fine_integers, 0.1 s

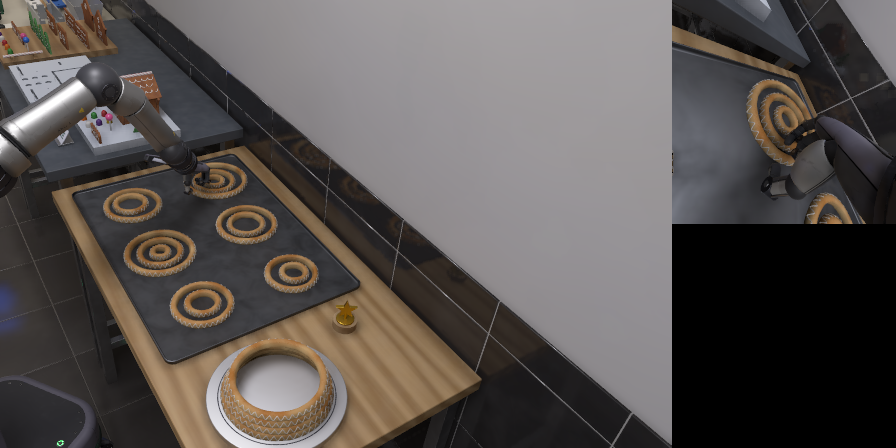R 587 -301 35, 0 0 -100, 99 -11 0, 19, tips 14 17 90, 14 62 91, 5 36 62, -8 34 55. Base. Camera -652 -1095 1022, 77 23 -60, 35 -93 9
58745,-30116,3518,-23420,-20929,49,1902,1389,1741,9036,1367,6170,9129,525,3635,6188,-838,3370,5543,0,0,0

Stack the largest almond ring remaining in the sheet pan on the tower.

59195,-29743,2395,-23345,-21017,18,1916,1361,1764,9039,1381,6121,9120,526,3635,6199,-839,3370,5553,-6,-13,0
